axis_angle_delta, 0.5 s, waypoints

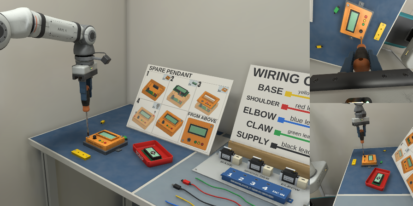R 547 50 204, 0 0 -100, -94 -34 0, 32. Camera -247 -787 566, 79 52 -32, 56 -83 2

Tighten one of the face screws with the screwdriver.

position: 0.0 0.0 -0.6; rotation: 0.00 0.00 1.00 6.5; gripper: 2.2
